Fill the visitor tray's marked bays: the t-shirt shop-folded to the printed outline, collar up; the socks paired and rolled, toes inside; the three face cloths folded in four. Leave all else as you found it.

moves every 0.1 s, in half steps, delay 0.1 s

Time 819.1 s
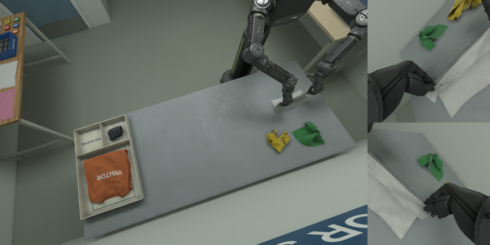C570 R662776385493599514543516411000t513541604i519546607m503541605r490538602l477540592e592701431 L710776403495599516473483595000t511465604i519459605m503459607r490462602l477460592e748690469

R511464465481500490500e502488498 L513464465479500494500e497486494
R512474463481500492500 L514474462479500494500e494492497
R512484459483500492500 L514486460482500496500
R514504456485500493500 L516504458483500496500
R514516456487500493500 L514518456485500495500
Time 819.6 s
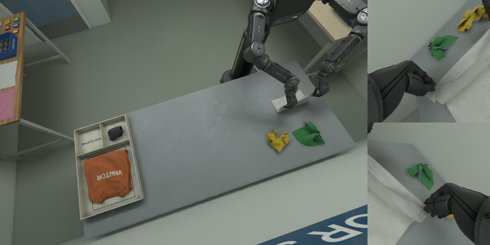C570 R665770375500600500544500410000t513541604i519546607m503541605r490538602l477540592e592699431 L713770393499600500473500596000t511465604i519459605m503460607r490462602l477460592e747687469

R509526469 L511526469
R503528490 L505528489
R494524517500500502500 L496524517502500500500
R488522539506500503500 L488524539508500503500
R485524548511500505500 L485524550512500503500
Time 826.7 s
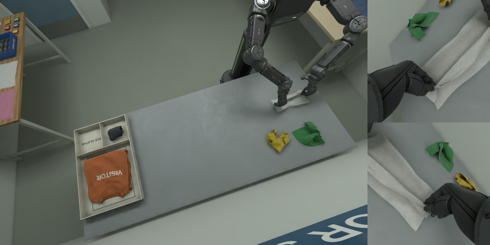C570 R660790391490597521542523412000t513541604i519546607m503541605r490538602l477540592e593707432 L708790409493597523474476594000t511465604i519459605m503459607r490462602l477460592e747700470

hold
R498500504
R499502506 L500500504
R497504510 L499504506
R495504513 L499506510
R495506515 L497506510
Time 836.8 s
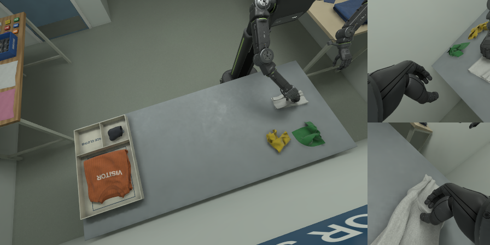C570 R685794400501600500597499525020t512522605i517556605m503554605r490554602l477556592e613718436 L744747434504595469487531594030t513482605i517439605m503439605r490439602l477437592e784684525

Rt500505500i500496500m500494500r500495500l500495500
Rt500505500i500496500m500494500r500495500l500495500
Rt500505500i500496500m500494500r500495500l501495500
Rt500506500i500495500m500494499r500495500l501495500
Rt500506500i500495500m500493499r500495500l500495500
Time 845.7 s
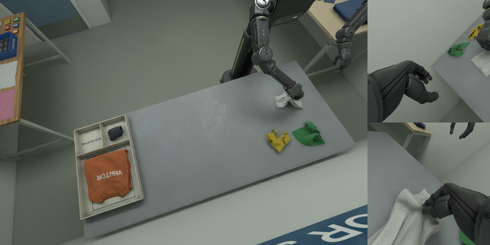C570 R685783400501600500597499525000t513534605i518543606m502540606r490538602l477540592e608711433 L744747434504595469487531594030t513482605i517439605m503439605r490439602l477437592e784684525

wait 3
R498492502
R498486502
R498478502
R498474502
R498468502
R496466502
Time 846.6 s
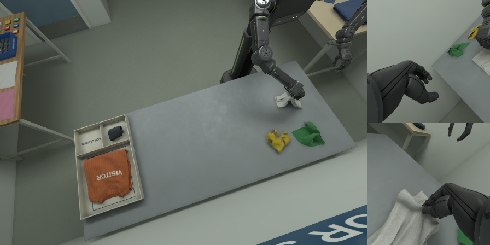C570 R685780400501600500597499525000t513534605i518543606m502540606r490538602l477540592e607709432 L744747434504595469487531594030t513482605i517439605m503439605r490439602l477437592e784684525

R496464502
R496468502e495476492
R498472502e497480494
R498478500
R498486502
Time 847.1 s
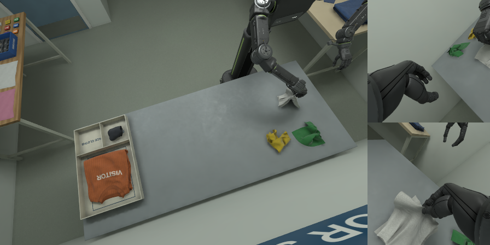C570 R685773400501600500597499525000t513534605i518543606m502540606r490538602l477540592e604705431 L744747434504595469487531594030t513482605i517439605m503439605r490439602l477437592e784684525

hold
hold
hold
hold
R498488502500502500500
R498474502
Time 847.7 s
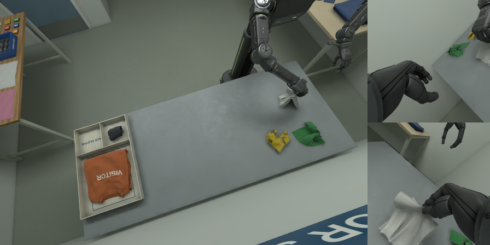C570 R685772400501600500597499525000t513534605i518543606m502540606r490538602l477540592e604704430 L744747434504595469487531594030t513482605i517439605m503439605r490439602l477437592e784684525

R498456502500504500500
R498446502500504500500
R498444502500506498500
R496448502500510498500
R496454502500518498500
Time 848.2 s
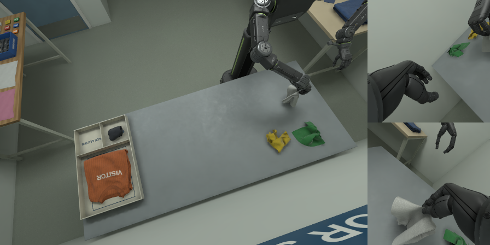C570 R685762400502600500598498521000t513534605i518543606m502540606r490538602l477540592e601699429 L744747434504595469487531594030t513482605i517439605m503439605r490439602l477437592e784684525

R496460502500528496500e478462496
R494466503500534496500
R494470503499536494500
R492474503500536496500t506543470
R490476503500536496500
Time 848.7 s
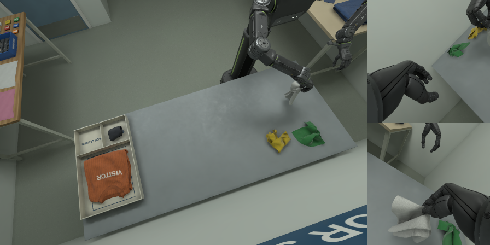C570 R685755401504600499600496499000t514535605i519544606m502539606r490538602l477540592e596691429 L744747434504595469487531594030t513482605i517439605m503439605r490439602l477437592e784684525

R490478501500538496500
R490480503499538494500e494450501
R490482503499538494500e498444502
R490484505500536496500e500454502
R490486505500536496500e498474502
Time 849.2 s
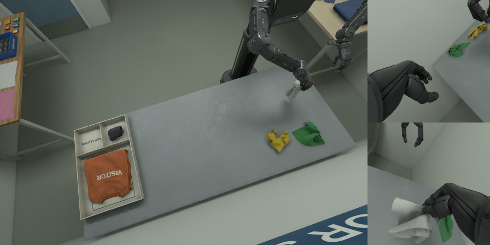C570 R683750400507600497596492471000t514535605i519545606m502539606r490538602l477540592e593680429 L744747434504595469487531594030t513482605i517439605m503439605r490439602l477437592e784684525

R490488505500538496500e488492503
R490488503498538496500e488510501
R492488503498538496500e486520501
R492490503495538494500e486524501
R490492503495538494500
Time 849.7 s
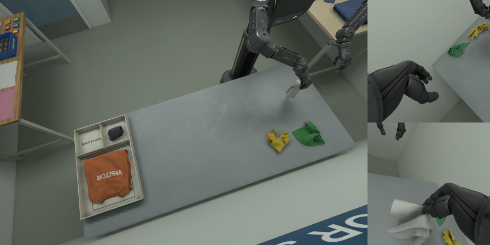C570 R682748401508599493584490446000t515536605i519545606m502539606r490538602l477540592e590678430 L744747434504595469487531594030t513482605i517439605m503439605r490439602l477437592e784684525

R490490503496538496500
R492490503498538496500
R492490503498538496500
R492492503496536496500
R492494503496534496500
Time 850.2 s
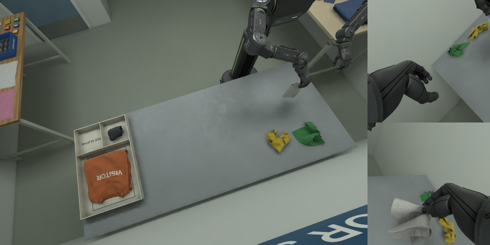C570 R680746401509599488564486425000t515536605i519545606m503539605r490538602l477540592e588683430 L744747434504595469487531594030t513482605i517439605m503439605r490439602l477437592e784684525

R492496503496530496500t505541470
R492498503498526498500
R494498503498520498500
hold
hold
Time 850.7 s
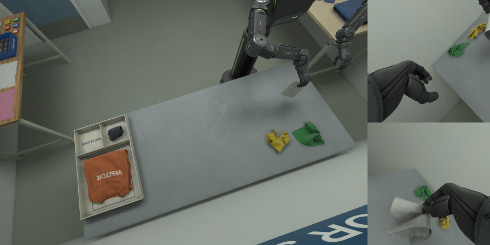C570 R679746401508598485549483414000t515536605i519546607m503538605r490538602l477540592e590685430 L744747434504595469487531594030t513482605i517439605m503439605r490439602l477437592e784684525

R496500502500502500500
hold
hold
hold
hold
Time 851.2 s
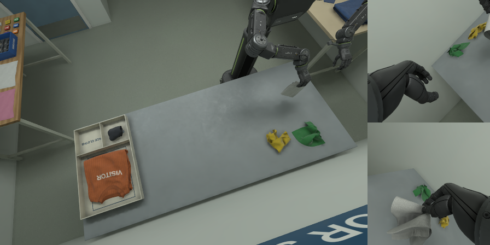C570 R679746401508598484546482413000t515536605i519546607m503538605r490538602l477540592e591686429 L744747434504595469487531594030t513482605i517439605m503439605r490439602l477437592e784684525

hold
R498498500
hold
hold
hold
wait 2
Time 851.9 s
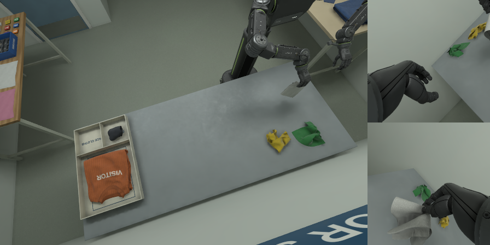C570 R679746401508598484546482413000t515536605i519546607m503538605r490538602l477540592e591686429 L744747434504595469487531594030t513482605i517439605m503439605r490439602l477437592e784684525

hold
hold
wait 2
R498496502 L494500497501500506500t500503500i500498500m500497500r500497500l500497500
R498492502 L487502493499500514500
R498488502e502486498 L481506488500500524500m500498500r500498500
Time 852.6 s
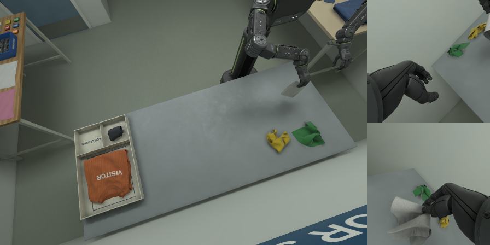C570 R679746401508598484546482413000t515536605i519546607m503538605r490538602l477540592e591686429 L744747434504595469487531594030t513482605i517439605m503439605r490439602l477437592e784684524

R498484502 L476510484499500530500t500501500
R498480502 L474512478500500536500
R498480502 L470514477500500540500
R498478502 L467514475498500544500
R498478500 L467514475498500544500
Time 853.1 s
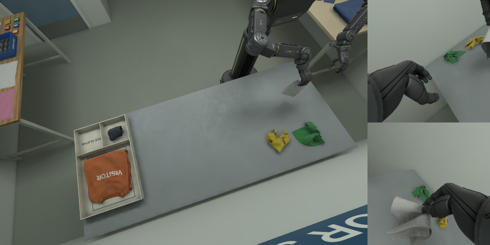C570 R679742401508598484546482413000t515536605i519546607m503538605r490538602l477540592e590683429 L739750430481593469480527594035t513485605i517437605m503437605r490436602l477434592e783686522

R498478502 L465514475498500544500
R498480502 L465514475500502544500
R496480502 L465514475500502544500
R498480502 L465514475498502542500
R498482502 L463516475498500542500
